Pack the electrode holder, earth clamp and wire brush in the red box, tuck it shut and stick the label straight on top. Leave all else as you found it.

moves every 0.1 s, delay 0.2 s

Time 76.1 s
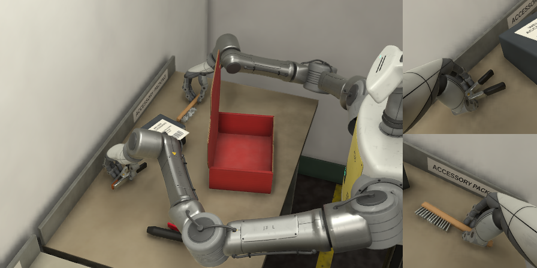C539 R496791658496598480408504539015t516533634i525564635m506564635r489564631e607767655 L444792559500600509582505443032t515472634i525421635m506426635r489428631e506754461

Rt503526491i498486495m500495497 Lt500501500m500499500r500502500
Rt505541481i497478490m499491494 Lt501485496i499509498m500504498r500498500
Rt505542479i497477489m499488494r500492497 Lt503469489i498518496m500510497
Rt505540480i497476489m499487494r500491496 Lt505458481i498524493m500513496
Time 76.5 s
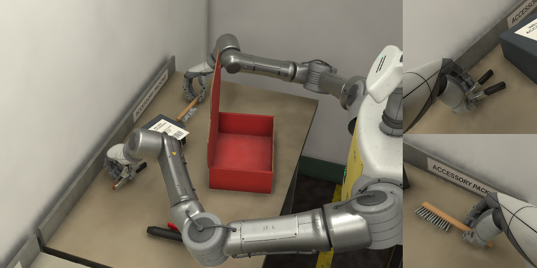C539 R496791658496598480408504539012t516535634i524563635m506562635r489561632e607767655 L444792559500600509582505443030t515471634i525421635m506427635r489433632e506754461

Rt505540480r500490496 Lt504461482m500513495
Rt505539480i499476489 Lt504461481i498525492m499516494r500508497
Rt505540479r500492497 Lt504462482
Rt505541479 Lt504462482r500507498
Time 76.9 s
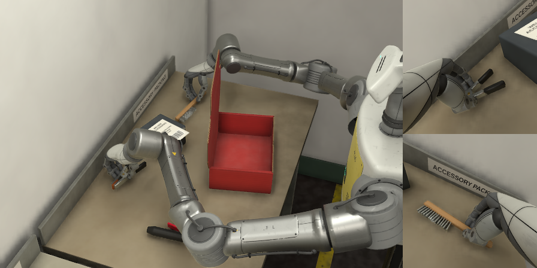C539 R496791658496598480408504539009t516537634i519562635m505562635r489559632e607767655 L444792559500600509582505443024t516466633i525424635m507428635r489430632e506754461

Rt504540480i495480491m500489494 Lt504461481i497524492
Rt504533483i494483492r501494497 Lt505460480r500505499
Rt504534482 Lt504460480
Rt504535481i501483492 Lt504461481r500504499
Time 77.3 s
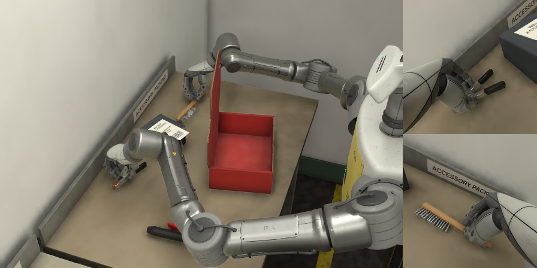C539 R496790659495598479408504540001t517541632i525558634m505560635r488558632e607767655 L444792559500600509582505443023t516467634i525425635m506429635r489432631e506754462

Rt504535480 Lt504461481r500503499
Rt504535480i500483491 Lt504461481
Rt504536480 Lt504461481
Rt504535480 Lt504461481
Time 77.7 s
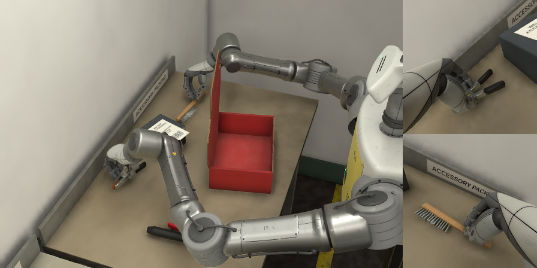C539 R496790659495598480408504540001t517541633i523557633m506559634r489558631e607767655 L444792559500600509582505443023t516467634i524425635m506429635r489432631e506754462

Rt504535480 Lt504461481
Rt504535481 Lt504461481
R501502499t504535481 L501497499t504461481
R501494499t504535481 L501490499t504461481
R502483500t504536480 L502481496t504461481e496487497
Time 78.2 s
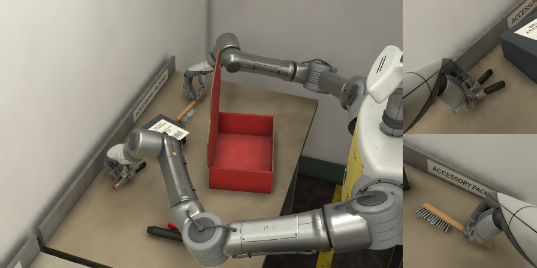C539 R496790659495598480408504539000t517541632i519556633m506559634r489558631e607767655 L444792559500600509582505443023t516467634i524425635m506429635r489432631e506754462

R502468507t504536480 L508477483500499500500t504461481
R502460515t504536480 L515477468500497500500t503461481
R501465516t504536480 L520483455501496499500t503461481
R501474514t504536480 L522489449500495498500t503461481
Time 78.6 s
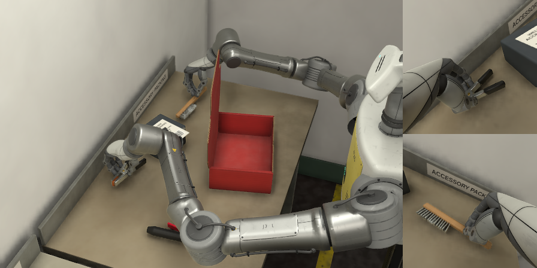C539 R496784660496598480408504539000t517541632i519556633m506559633r489557631e606763657 L445786557500600508582505443023t516467634i524425635m506429635r489432631e505751458

R501487508t504536480 L524492447500495498500t503461481
Rt504536480 L525491448499495498500t503461481
R501499500t504536480 L525491448499495498500t503461481
Rt504536480 L525492447500494499500t503461481e513498453
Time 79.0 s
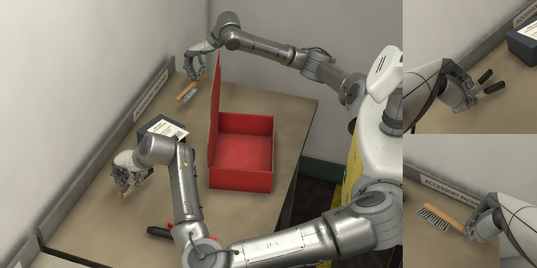C539 R496774666496598480408504539000t517541632i519556633m506559633r489557631e604757659 L452781540500600509585505448023t516467634i524425635m506429635r489432631e507753438

Rt504536480 L526492447500494499500t503461481
Rt504536480 L526492447499494499500t503461481
Rt504536480 L526491447499494499500t503461481
Rt504536480 L526492448499494499500t503461481
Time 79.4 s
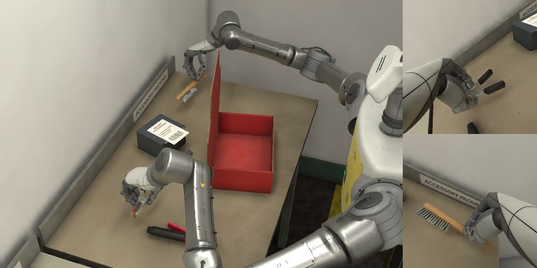C539 R496774666496598480408504539000t517541632i519556633m506559633r489557631e604757659 L463777516500600510590504456023t516467634i524425635m506429635r489432631e512753418

Rt504536480 L526492450499494499500t502461481
Rt504536480 L525493453499495499500t502461481
Rt504536480 L520494463499496500500t502461481
Rt504536480 L514496474499497500500t502461481
